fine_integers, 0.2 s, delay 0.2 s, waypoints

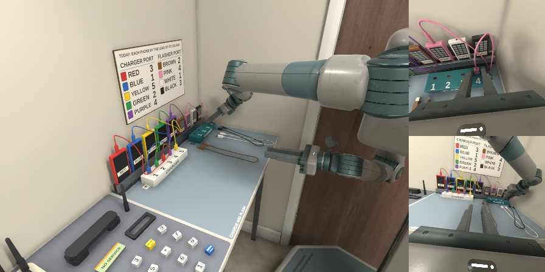R 372 132 113, 96 28 -10, 28 -96 1, 26. L 836 -13 59, 68 24 -69, 34 -94 0, 27. Base. Camera 7 814 569, 64 -61 -46, -69 -72 -1
37153,13232,11320,-21765,-3146,-19787,2556,83602,-1321,5944,-27304,-4794,-11719,2672,0,0,0

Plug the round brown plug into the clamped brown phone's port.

37144,13222,11323,-21700,-3067,-19766,2556,80257,-2292,10460,-27329,-4782,-11599,2672,-29,-58,-12
